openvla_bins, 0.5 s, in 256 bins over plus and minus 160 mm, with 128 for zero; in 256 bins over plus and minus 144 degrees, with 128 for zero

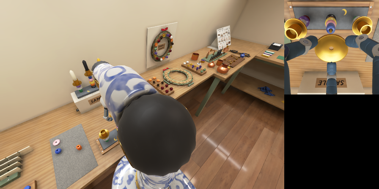R -143 98 571, 0 72 69, -99 8 -9, 51, tips 0 -33 146, 29 16 146, -29 17 146. Base. Camera 682, 0 -72 -69

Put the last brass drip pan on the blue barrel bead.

130 147 146 128 128 128 65 128 128 128 128 128 128 128 128 128 128 128 128
